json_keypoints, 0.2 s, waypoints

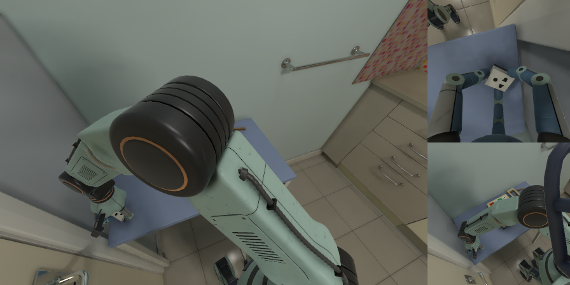R 355 393 36, 1 10 -99, 73 68 7, 38, tips 0 -26 146, 24 13 146, -25 13 146. Base. Camera 45 177 630, 60 -27 -76, -42 -91 0
{"arm": {"points": [354.4, 380.6, 155.0, 333.7, 373.1, 33.5, 376.4, 412.4, 37.8], "thumb": [0.0, -26.5, 146.1], "index": [23.8, 12.8, 146.4], "middle": [-24.5, 13.2, 146.2]}, "base": [0.0, 0.0, 0.000]}

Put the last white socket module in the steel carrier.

{"arm": {"points": [354.4, 380.6, 155.0, 339.5, 378.5, 34.1, 370.6, 407.1, 37.2], "thumb": [0.0, -20.4, 143.8], "index": [12.2, 7.5, 142.3], "middle": [-13.8, 7.8, 142.0]}}
